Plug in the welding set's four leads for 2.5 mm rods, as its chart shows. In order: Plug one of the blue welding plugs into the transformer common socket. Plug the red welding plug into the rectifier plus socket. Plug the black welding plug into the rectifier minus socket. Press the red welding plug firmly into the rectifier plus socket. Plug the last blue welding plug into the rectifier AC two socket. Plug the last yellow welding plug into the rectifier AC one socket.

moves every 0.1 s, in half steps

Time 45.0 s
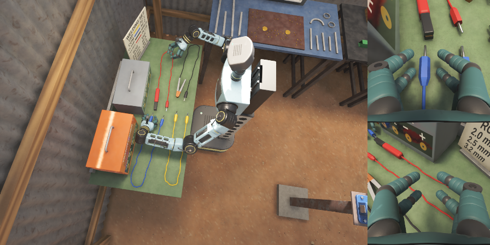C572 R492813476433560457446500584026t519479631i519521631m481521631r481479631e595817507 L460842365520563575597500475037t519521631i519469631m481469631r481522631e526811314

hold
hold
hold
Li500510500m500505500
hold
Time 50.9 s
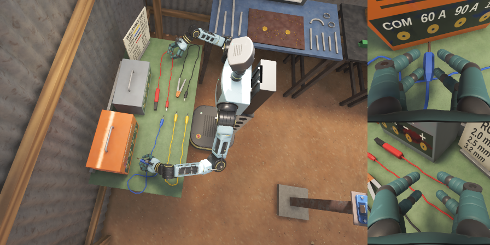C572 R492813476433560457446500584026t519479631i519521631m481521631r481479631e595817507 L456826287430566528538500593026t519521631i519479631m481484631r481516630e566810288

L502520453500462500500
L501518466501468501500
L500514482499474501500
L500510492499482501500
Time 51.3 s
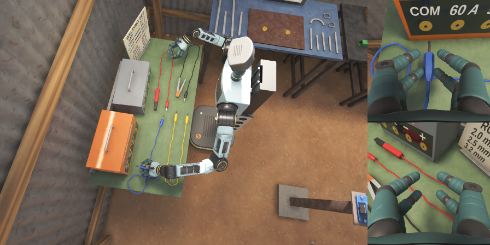C572 R492813476433560457446500584026t519479631i519521631m481521631r481479631e595817507 L455829280426565515519500598026t519521631i519479631m481484631r481516630e569812290

L500504500499490501500
L501502501
hold
hold
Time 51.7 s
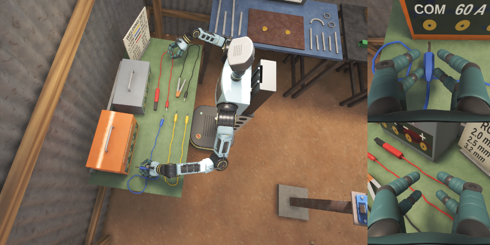C572 R492813476433560457446500584026t519479631i519521631m481521631r481479631e595817507 L455830280424565509513501599026t519521631i519479631m481484631r481516630e569813290

hold
L486500504500498503500
L471500506500498506500
L459500506500498506500
L461498505
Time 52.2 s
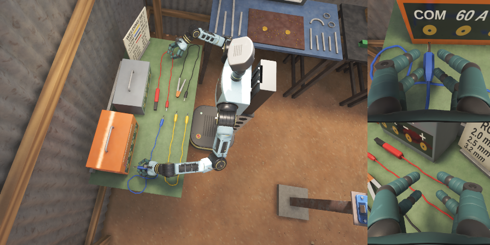C572 R492813476433560457446500584026t519479631i519521631m481521631r481479631e595817507 L451830281423563509512501599026t519521631i519479631m481484631r481516630e566813291

L466498505
L472498504
L476498506
L480498504
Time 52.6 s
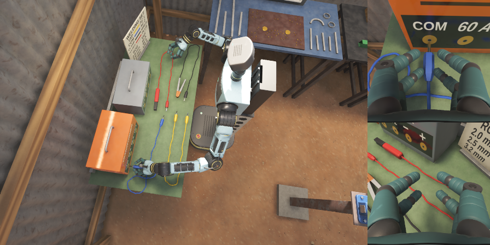C572 R492813476433560457446500584026t519479631i519521631m481521631r481479631e595817507 L445830281423563509512500599026t519521631i519479631m481484631r481516630e561812291

L487498502
hold
hold
hold
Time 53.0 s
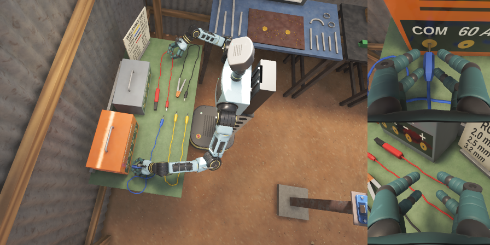C572 R492813476433560457446500584026t519479631i519521631m481521631r481479631e595817507 L443830281423563509512501599026t519521631i519479631m481484631r481516630e559812291

L493498502
L482498502
L475500504
L475498504
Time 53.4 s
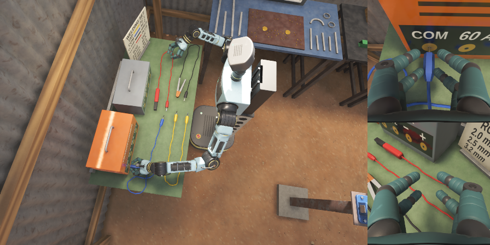C572 R492813476433560457446500584026t519479631i519521631m481521631r481479631e595817507 L440830282423563509512501599026t519521631i519479631m481484630r481516630e556812291

hold
L490498502
hold
hold
L499502501502500504500m500517493r500483493
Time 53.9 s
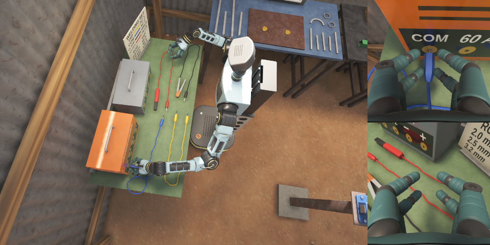C572 R492813476433560457446500584026t519479631i519521631m481521631r481479631e595817507 L439830282423563509512501599026t519521631i519479631m481484630r481516630e555811291

L504502501502500507500m500506498r500494498
L510502501502500510500t500501500i500499500m500499500r500501500
L517500499502502513500i500501500
L518500498502502513500i500501500
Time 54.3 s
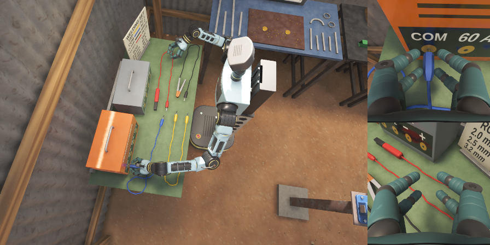C572 R492813476433560457446500584026t519479631i519521631m481521631r481479631e595817507 L440830282420559510512500599027t519522631i519478631m481482631r481518631e558813292

L518500498502502513500i500501500
Lt500499500
Li500499500
hold
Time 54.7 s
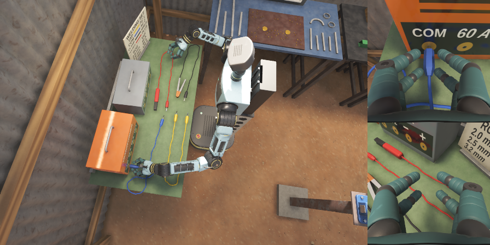C572 R492813476433560457446500584026t519479631i519521631m481521631r481479631e595817507 L442831282417555511513500599026t519521631i519479631m481483631r481518630e561815293

hold
Lm500517495r500482495
Lm500523489r500477489
Lm500523489r500477489
Lm500523488r500477488
Lr500477489
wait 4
L494498500
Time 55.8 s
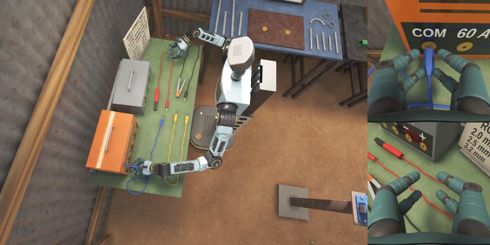C572 R492813476433560457446500584026t519479631i519521631m481521631r481479631e595817507 L442831282417555511513500599026t519521631i519478631m481486630r481514630e561815293

L487496502
L476496503e476488497
L465498506
L459500506
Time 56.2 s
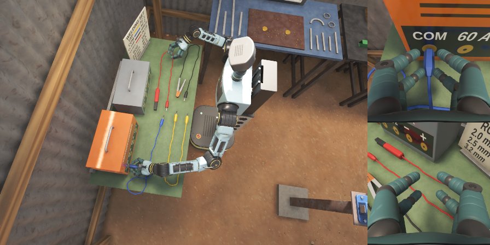C572 R493812476433560457446500584026t519479631i519521631m481521631r481479631e595817507 L441830282417555511513500599026t519521631i519478631m481487630r481514630e558813292

L463502505
L472500504
hold
L482502502
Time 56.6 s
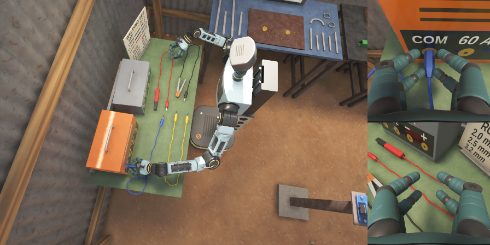C572 R493812475433560457446500584026t519479631i519521631m481521631r481479631e595817507 L439830282418556511513500599026t519521631i519478631m481487629r481515630e556813293

L490502502
L500500500
L507500501
L507498501
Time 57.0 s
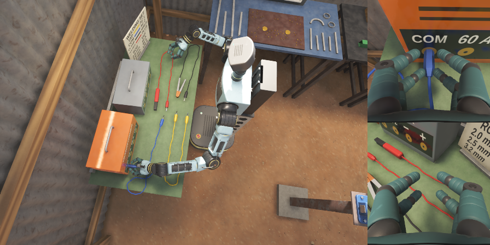C572 R492813476433560457446500584026t519479631i519521631m481521631r481479631e595817507 L439830282418556511513500599026t519521631i519478631m481487629r481515630e558813292

hold
hold
hold
R500504476500492500500 Lm500512495r500488495
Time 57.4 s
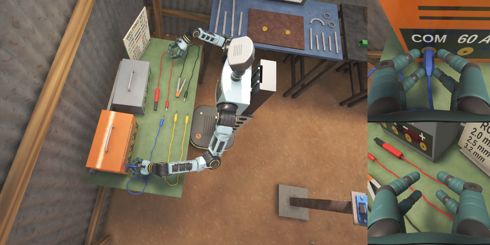C572 R492813476433560457446500584026t519479631i519521631m481521631r481479631e595817507 L439830282417555511513500599026t519521631i519478631m481486629r481514630e558814293

R497508449500482500500 Lm500500499r500500499
R494514417500472500500 L504500501m500499500r500501500
R493518397500466500500 L507496501
R492520386500462500500 L511482499
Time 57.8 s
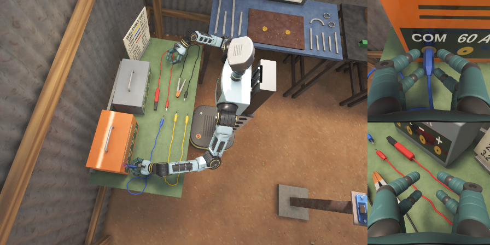C572 R491815465438560449437500577026t519479631i519521631m481521631r481479631e590817507 L440830282417555511513500599026t519521631i519478631m481485630r481516630e559814293

R492520383500460500500 L518466500500502500500
R492522383500460500500 L526452516500512500500m500497500r500503500
R494522381500462500500 L533444535500524500500m500495501r500505501
R494522381500462500500 L536438562500532500500m500495501
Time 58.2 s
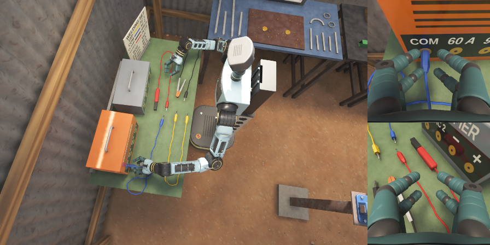C572 R489819441454561435418500558026t519479631i519521631m481521631r481479631e577819504 L444823284418555516519500598026t519521631i519478631m481483630r481518630e562812291

R492522383500462500500 L534432585500534500500
R491522382500460500500 L530432602500534500500m500498501
R491524382500460500500 L526434609500534500500r500501500
R492526383500460500500 L522438614503532500500r500501500e487482488
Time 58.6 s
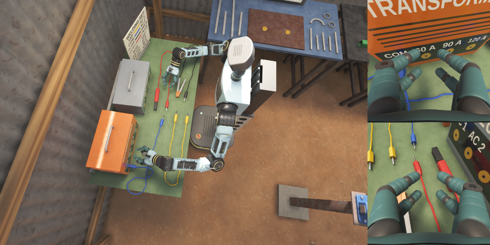C572 R487824420471561427407500536026t519479631i519521631m481521631r481479631e563822495 L449811301423555531538501592026t519521631i519478631m481479631r481520631e562810289

R492528386500462500500 L519440617503530500500m500499500
R495530398500466500500 L515442618501528501500
R497530417500470500500 L512444618501528501500
R498528442500476500500 L509446621501526501500
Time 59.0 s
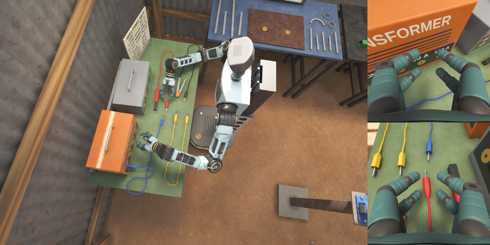C572 R486829401488562422401500515026t519479631i519521631m481521631r481479631e552822483 L452801322429555545553500585026t519521631i519478631m481479631r481521631e558806287

R500524465500484500500 L505448623501526501500
R502516483 L502450623501526501500
R501506496499496501500 L500452623501524501500
L495456625503524503500
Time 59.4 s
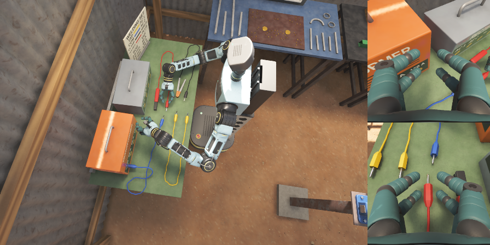C572 R486833396494562422400500508026t519479631i519521631m481521631r481479631e550822479 L452793344437555555565500576026t519521631i519478631m481478631r481521631e547802288

L493458625503522503500
R501500501 L488462627501522501500
L486462627501520501500
L483466627501520501500
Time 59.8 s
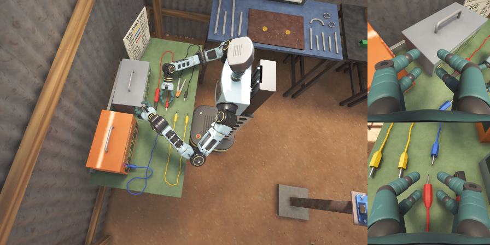C572 R485833396494562421400500507026t519479631i519521631m481521631r481479631e550822479 L450786366444554563575500567026t519521631i519478631m481478631r481521631e533801297

L480468627501520501500
L477470627501518501500
L474472627501518501500
L470476629501516501500
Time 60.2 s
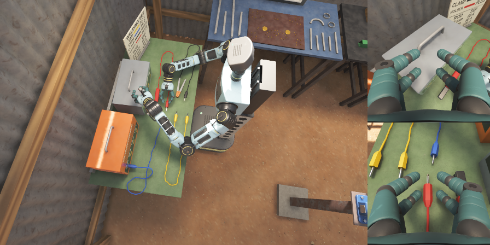C572 R485833396494562421400500507026t519479631i519521631m481521631r481479631e550822479 L446781389452553569582499558026t519521631i519478631m481478631r481521631e519798312

L466480628501516501500
L464484627501514501500
L461486624500514503500
R503498500 L459488624500512503500
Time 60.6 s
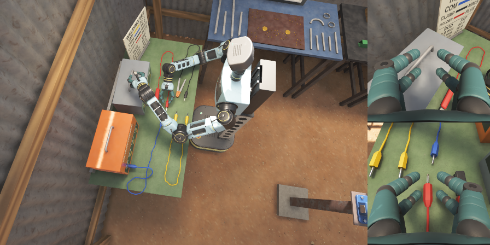C572 R485833396494562421400500507026t519479631i519521631m481521631r481479631e550822479 L439778411459553574587499549026t519521631i519478631m481478631r481521631e509793329

L456492621500512503500
L458496607499510501500
L464498588
L472498567500504503500
